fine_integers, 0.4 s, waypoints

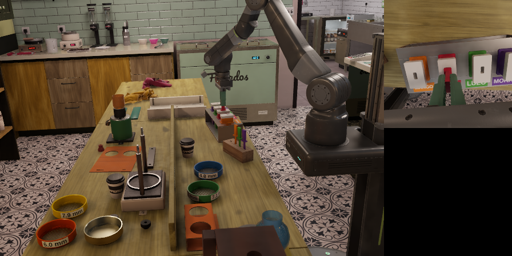R 379 -453 157, 0 0 -100, 12 -99 0, 7. Base. Camera 589 1260 657, -3 -94 -34, -100 5 -4
37904,-45274,15652,31324,1906,-56,711,0,0,0

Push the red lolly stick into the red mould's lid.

37923,-45325,15473,31320,1903,-44,2654,5,3,0
